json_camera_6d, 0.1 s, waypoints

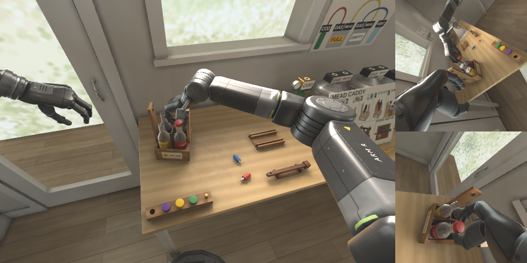R -75 -36 655, 7 60 80, -90 -31 31, 33, tips 14 22 124, 23 70 125, 6 70 125, -10 42 58, -22 41 52. L -368 -35 507, -2 53 85, -95 24 -18, 34, tips 15 -22 124, 24 -71 125, 6 -71 125, -10 -40 66, -21 -39 60. Base. Head -5 46. Camera 655, 0 -69 -72
{"right": {"position": [-0.075, -0.036, 0.655], "rotation": [-0.437, 0.738, -0.514, -0.897, -0.314, 0.311], "gripper": 0.033, "thumb": [0.014, 0.022, 0.124], "index": [0.023, 0.070, 0.125], "middle": [0.006, 0.070, 0.125], "ring": [-0.010, 0.042, 0.058], "little": [-0.022, 0.041, 0.052]}, "left": {"position": [-0.368, -0.035, 0.507], "rotation": [0.299, 0.812, -0.501, -0.954, 0.242, -0.177], "gripper": 0.034, "thumb": [0.015, -0.022, 0.124], "index": [0.024, -0.071, 0.125], "middle": [0.006, -0.071, 0.125], "ring": [-0.010, -0.040, 0.066], "little": [-0.021, -0.039, 0.060]}, "base": [0.000, 0.000, 0.000], "head": [-0.089, 0.802]}

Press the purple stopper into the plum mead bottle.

{"right": {"position": [-0.076, -0.037, 0.655], "rotation": [-0.437, 0.738, -0.514, -0.897, -0.315, 0.311], "gripper": 0.036, "thumb": [0.014, 0.021, 0.124], "index": [0.023, 0.072, 0.125], "middle": [0.006, 0.072, 0.125], "ring": [-0.010, 0.041, 0.064], "little": [-0.021, 0.039, 0.058]}, "left": {"position": [-0.368, -0.034, 0.507], "rotation": [0.295, 0.813, -0.503, -0.955, 0.239, -0.175], "gripper": 0.034, "thumb": [0.015, -0.022, 0.124], "index": [0.024, -0.071, 0.125], "middle": [0.006, -0.071, 0.125], "ring": [-0.010, -0.040, 0.066], "little": [-0.022, -0.040, 0.059]}, "base": [0.000, 0.001, -0.001], "head": [-0.094, 0.790]}
